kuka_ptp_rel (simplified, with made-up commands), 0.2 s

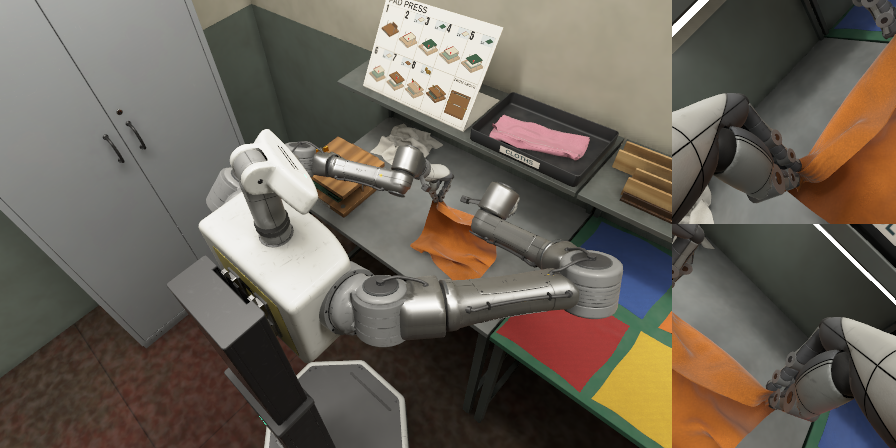R joints 73 56 -93 112 37 -53 81, 663 -144 957, -1 0 -100, 97 25 -1, 0, tips 17 41 135, 27 53 135, 6 51 134, -11 46 60. L joints 50 35 -62 107 28 -75 61, 656 59 929, -1 1 -100, -96 27 1, 0, tips 16 -38 135, 26 -49 134, 8 -52 135, -11 -46 60. Torso joints 794. Base. Camera -182 -551 2050, 37 53 -76, 71 -69 -14

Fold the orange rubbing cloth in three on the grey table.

R: PTP_REL {A1 -0.14, A2 -1.85, A3 -0.86, A4 -4.13, A5 0.18, A6 2.37, A7 -0.78}
L: PTP_REL {A1 0.26, A2 -1.16, A3 -0.41, A4 -4.22, A5 0.01, A6 2.84, A7 -1.28}
SET_torso({t1 -2.4})
